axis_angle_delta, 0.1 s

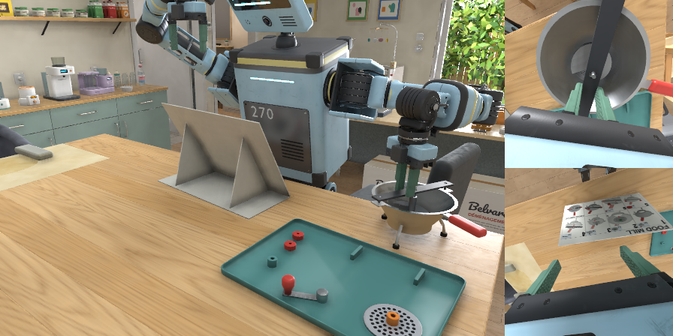R 333 -152 442, 0 0 -100, 0 100 0, 110. L 260 494 128, -1 0 -100, 50 86 -1, 25. Base. Camera 1164 715 498, -75 -57 -35, -60 80 0

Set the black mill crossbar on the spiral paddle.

right position: 0.0 0.0 0.0
left position: 0.0 0.0 -0.6; rotation: -0.37 -0.56 0.74 0.3; gripper: 0.1
base: 0.0 0.0 0.0
